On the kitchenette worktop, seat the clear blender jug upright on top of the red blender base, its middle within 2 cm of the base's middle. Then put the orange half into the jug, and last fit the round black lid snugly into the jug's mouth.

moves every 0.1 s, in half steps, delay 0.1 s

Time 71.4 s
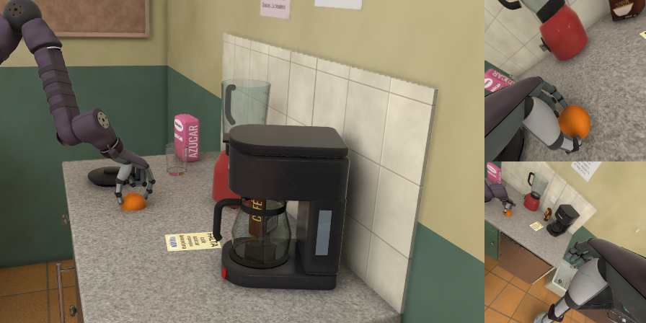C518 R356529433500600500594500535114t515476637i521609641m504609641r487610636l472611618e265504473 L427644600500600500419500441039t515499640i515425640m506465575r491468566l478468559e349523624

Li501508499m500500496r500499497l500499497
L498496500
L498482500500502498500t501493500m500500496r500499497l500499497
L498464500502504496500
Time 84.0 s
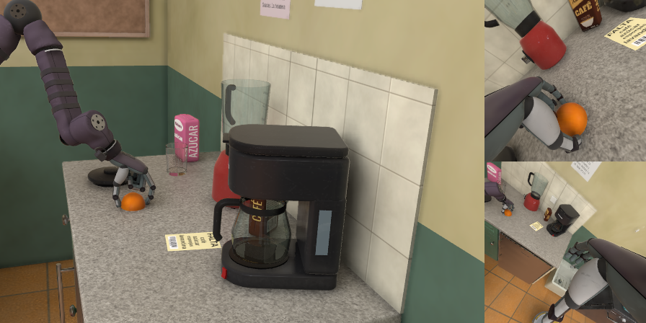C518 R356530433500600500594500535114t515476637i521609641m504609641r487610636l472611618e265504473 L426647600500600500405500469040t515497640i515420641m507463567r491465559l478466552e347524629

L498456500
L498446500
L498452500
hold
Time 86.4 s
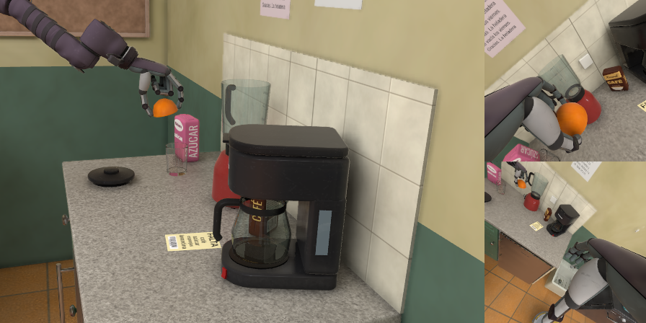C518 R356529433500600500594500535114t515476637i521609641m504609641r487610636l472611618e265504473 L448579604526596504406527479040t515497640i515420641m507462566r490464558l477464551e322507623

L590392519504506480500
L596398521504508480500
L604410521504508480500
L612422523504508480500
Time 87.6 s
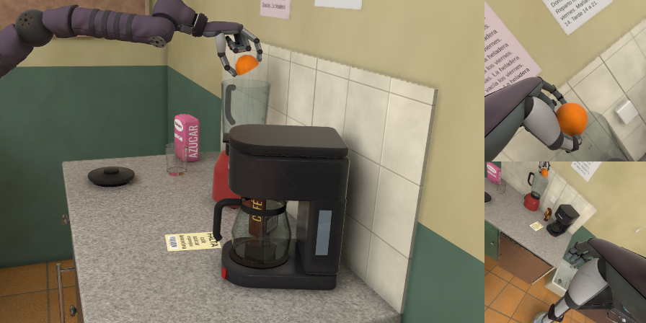C518 R356530433500600500594500535114t515476637i521609641m504609641r487610636l472611618e265504473 L503549614553584505416554491040t515497640i515420641m507462566r490464558l477464551e360532617

L504590504498500522500e532546500
L496590500498500522500e524540502
L492586498498500522500e522536504
L492586500498500522500
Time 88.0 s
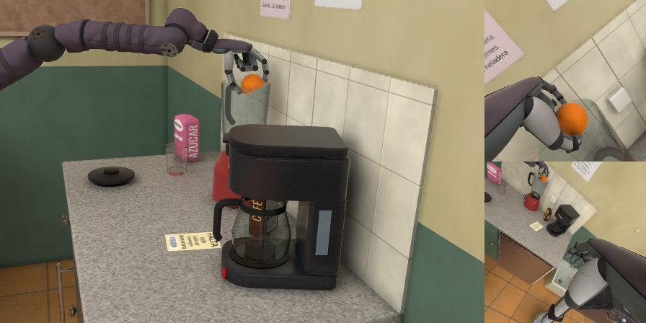C518 R356529433500600500594500535114t515476637i521609641m504609641r487610636l472611618e265504473 L507564615545589504411545492040t515497640i515420641m507462566r490464558l477464551e367540616

L490582498498500520500
L492580500498500518500
L492568500500500514500
L494556500500500510500t500491500i501509499
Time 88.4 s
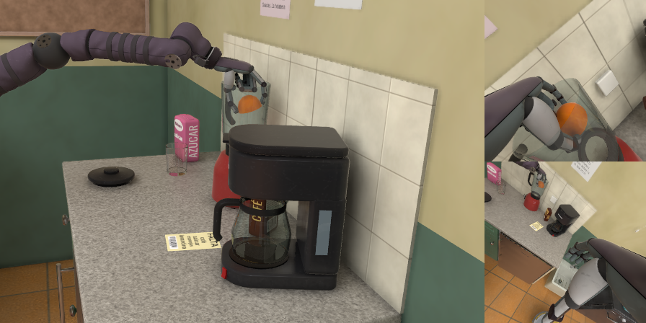C518 R356529433500600500594500535114t515476637i521609641m504609641r487610636l472611618e265504473 L506578615534594503406534491040t515497640i515420641m507462566r490464558l477464551e369545616

L494534500500500506500t500497500i500503500
Lt500501500i500499500
Lt500503500i500497500
Lt500504500i500496500
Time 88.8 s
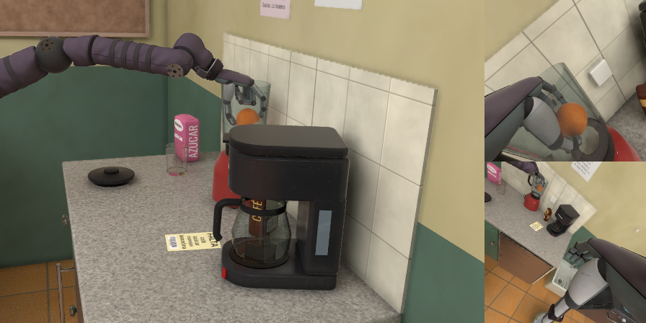C518 R356529433500600500594500535114t515476637i521609641m504609641r487610636l472611618e265504473 L505586615529596503405530491042t515498640i515419641m507462566r490464558l477464551e370547617

hold
hold
hold
Lt500501500
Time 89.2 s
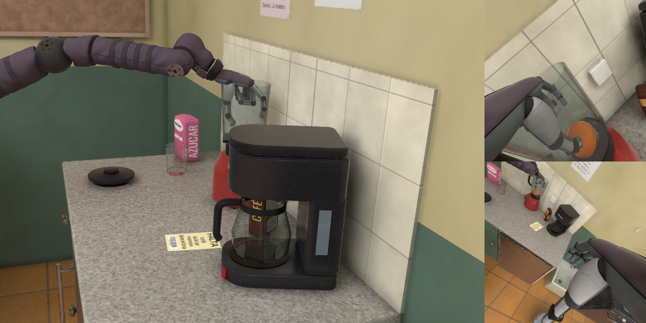C518 R356529433500600500594500535114t515476637i521609641m504609641r487610636l472611618e265504473 L505586615529596503405529491047t515501640i515417641m507462566r490464558l477464551e370548617

hold
Li500498500
hold
Li500498499
hold
Lt501501499
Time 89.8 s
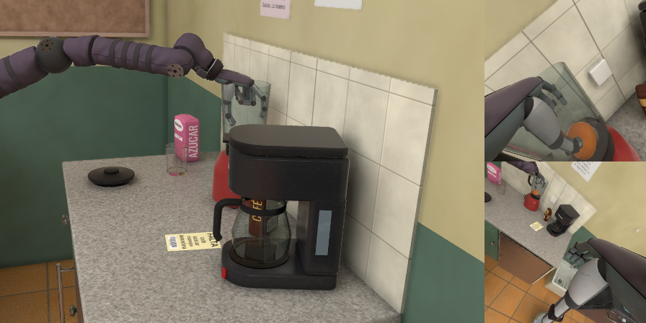C518 R356529433500600500594500535114t515476637i521609641m504609641r487610636l472611618e265504473 L505586615529596503405529491047t515501640i515416640m507462566r490464558l477464551e370548616

hold
Lt501502499
hold
L498494500t499497500i499504501m500503514r501504512l501504511
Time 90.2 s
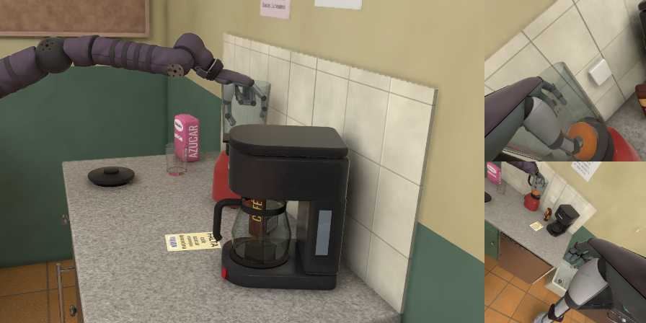C518 R356529433500600500594500535114t515476637i521609641m504609641r487610636l472611618e265504473 L505586615529596503405529491047t516501639i515416640m507462566r490464558l477464551e371548616

L498476500500500496500t499491500
L500452500500500492500t499490500i500505500
L502424500502500484500i501505500
L504404500502500480500t500501500i501505500
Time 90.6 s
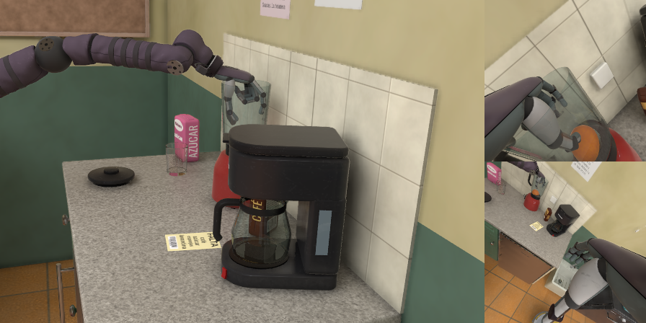C518 R356529433500600500594500535114t515476637i521609641m504609641r487610636l472611618e265504473 L506582615531595503405531491034t515493639i515421640m507466579r491468570l478468562e370547616

L504392500502500476500t500502500i500504500
L504386502502500474500t500501500
L498388502502500472500t500498500
L490394506502500472500t500501500i500501500e466456516
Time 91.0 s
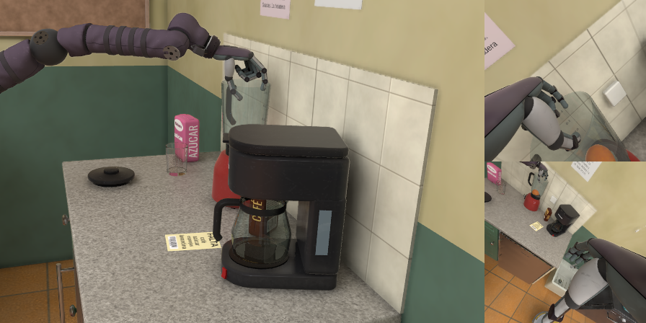C518 R356529433500600500594500535114t515476637i521609641m504609641r487610636l472611618e265504473 L508565615543590504410544492033t515493639i515425640m507465579r491468570l478468562e368542615

L464412516498506480500t500496500i500506499m500500499r500500499l500500499
L436432525494512492500t500494500i500508499m500499497r500500498l500500498
L404456539488520504500t500497500i500503499m500499498l500500499
L380476545486524514500t500505500i500493500m500500501r500500501l500500501
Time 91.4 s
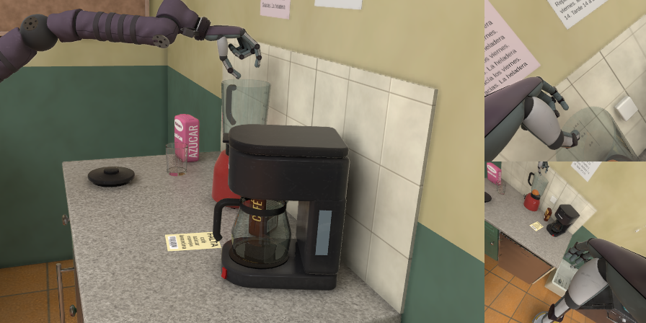C518 R356529433500600500594500535114t515476637i521609641m504609641r487610636l472611618e265504473 L502551618552585501415552494025t515489639i515432640m507465578r491467568l478468561e360533620

L366494549484528520500t500510500i500486501
L362508549484528522500t500509500
L362520547482530524500
L364530545482530524500
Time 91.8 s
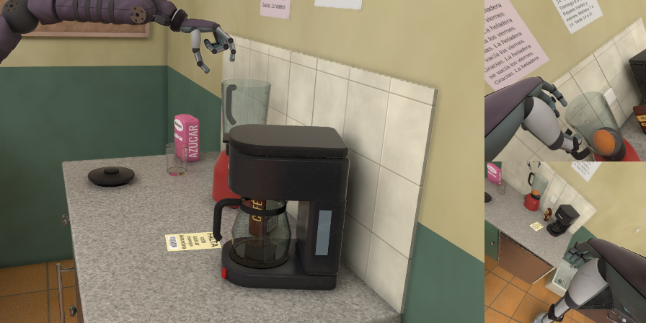C518 R356529433500600500594500535114t515476637i521609641m504609641r487610636l472611618e265504473 L481550626543589487410544502041t515498639i515419640m507465579r491468570l478468562e343523633

L366540545482532524500e423494563
L370548545482532524500e431504559
L374560545482532524500e441512559
L380568543482532524500
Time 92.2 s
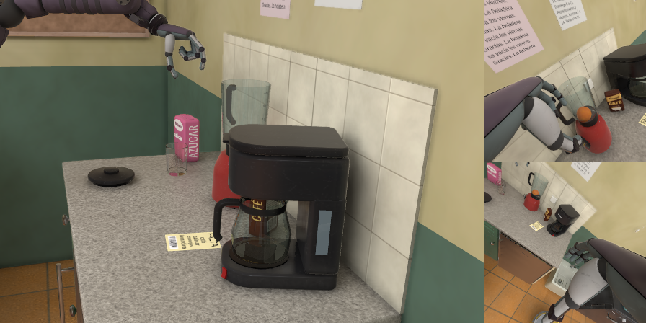C518 R356529433500600500594500535114t515476637i521609641m504609641r487610636l472611618e265504473 L459557632529592473407533514042t515499639i515418641m507465579r491467570l478468562e329520643

L384578541482532524500
L390584541480532524500
L394594539480532524500
L400602539480530522500
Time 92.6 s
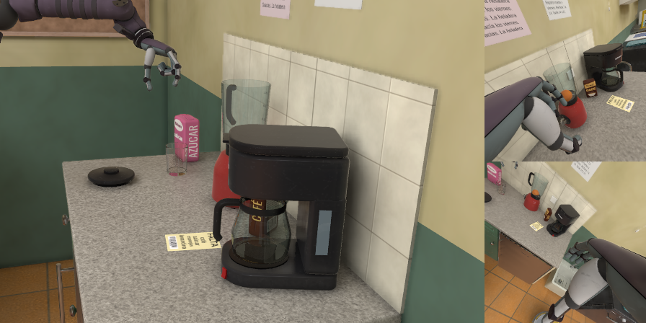C518 R356529433500600500594500535114t515476637i521609641m504609641r487610636l472611618e265504473 L440570638511591460406523527042t515499639i515418641m507465579r491467570l478468562e321523651

L406608537482530522500
L410612535482528522500
L412614531484528522500e493570562
L414616531484528522500
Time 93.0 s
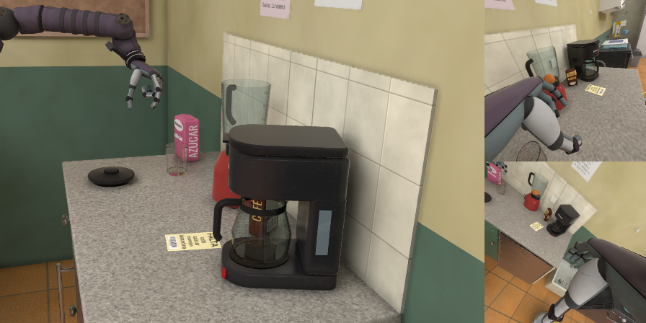C518 R356529433500600500594500535114t515476637i521609641m504609641r487610636l472611618e265504473 L424588644493587451409515540042t515499639i515418641m507465579r491467570l478468562e318531660

L418618529484528520500
L422620529484528520500
L428622525484528520500
L434620523486526520500
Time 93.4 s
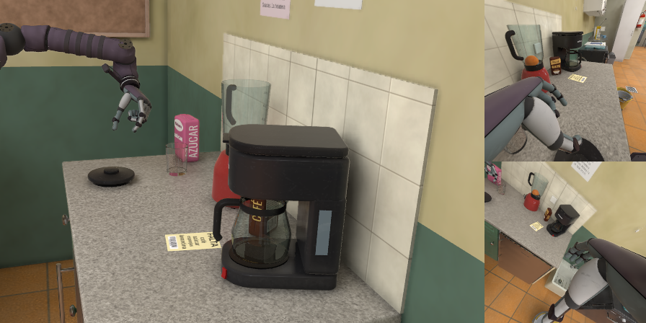C518 R356529433500600500594500535114t515476637i521609641m504609641r487610636l472611618e265504473 L410607649475580446415509552042t515499639i515418641m507465579r491467570l478468562e318543670

L446612517486524520500
L458600514488522518500
L474582508490518514500
L484566504494514510500
